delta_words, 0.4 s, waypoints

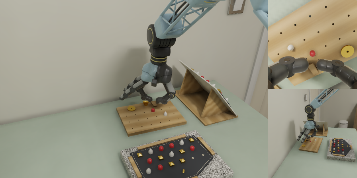R 79 573 856, -5 100 1, -97 -5 24, 13, tips 0 -19 158, 30 125 157, 0 17 160, -30 124 157. Camera 640, 0 52 86, 100 0 0

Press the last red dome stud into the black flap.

R left 1 down 7 away 5 ccw 2t500500500i500500500m500499500r500500500
